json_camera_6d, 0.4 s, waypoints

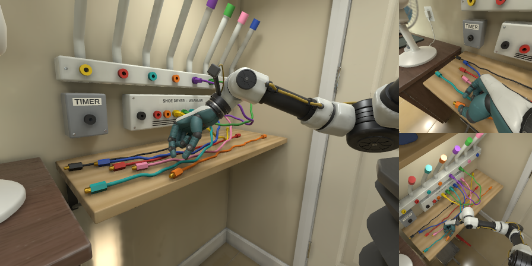R -47 49 465, -23 90 -37, -88 -3 47, 8, tips 15 31 124, 16 63 125, 6 44 74, -10 40 66, -21 39 59. Base. Camera 979, 3 -98 -20
{"arm": {"position": [-0.047, 0.049, 0.465], "rotation": [-0.408, -0.437, -0.801, -0.883, -0.032, 0.468], "gripper": 0.008, "thumb": [0.015, 0.031, 0.124], "index": [0.016, 0.063, 0.125], "middle": [0.006, 0.044, 0.074], "ring": [-0.010, 0.040, 0.066], "little": [-0.021, 0.039, 0.059]}, "base": [0.000, 0.000, 0.000]}

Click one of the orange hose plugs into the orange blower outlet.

{"arm": {"position": [-0.034, 0.052, 0.468], "rotation": [-0.420, -0.497, -0.759, -0.847, -0.086, 0.524], "gripper": 0.012, "thumb": [0.015, 0.028, 0.124], "index": [0.015, 0.066, 0.125], "middle": [0.006, 0.044, 0.074], "ring": [-0.010, 0.040, 0.067], "little": [-0.021, 0.039, 0.059]}, "base": [0.000, 0.000, 0.000]}
